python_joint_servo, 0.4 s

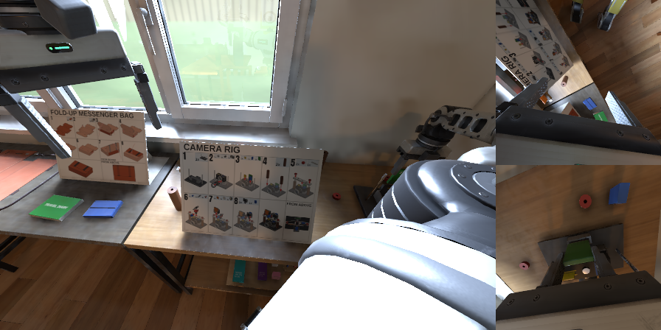R joints 89 110 -110 49 -75 75 -14, 72 -765 123, 0 1 -100, -77 -64 0, 49. L joints 118 5 -87 76 -64 102 -105, 402 -41 410, 0 0 -100, 0 100 0, 110. Torso joints 416. Base. Head -40 41. Camera 104 -54 537, 58 -48 -66, -64 -76 0
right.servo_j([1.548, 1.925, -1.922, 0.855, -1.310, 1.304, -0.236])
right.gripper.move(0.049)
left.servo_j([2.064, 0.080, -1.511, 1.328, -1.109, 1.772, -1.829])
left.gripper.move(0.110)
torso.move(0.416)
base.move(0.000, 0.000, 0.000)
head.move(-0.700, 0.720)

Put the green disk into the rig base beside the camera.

right.servo_j([1.554, 1.920, -1.940, 0.836, -1.302, 1.296, -0.247])
right.gripper.move(0.045)
